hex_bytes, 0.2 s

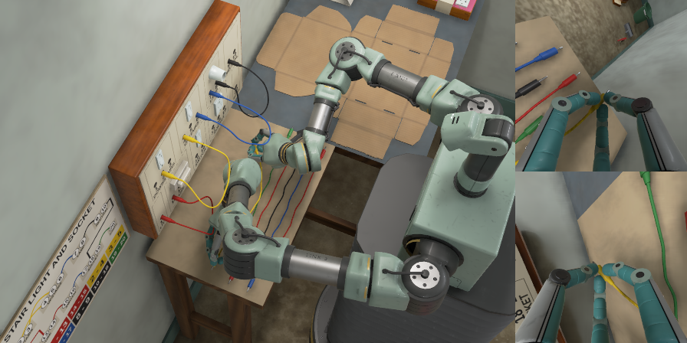R -7 1594 981, -55 65 53, 1 64 -77, 8, tips 0 -13 147, 11 4 144, -10 3 143. L -109 1594 644, -29 71 -65, -28 -71 -65, 8, tips 0 13 147, 11 -4 144, -10 -4 144. Base. Camera 1660, 0 87 49, 100 0 0

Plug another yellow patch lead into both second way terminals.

8538696BC6E37F179FFFF8008008008008008008008008008FB83D77D89C6FB8E8FFF800800800800800800800800800800800800
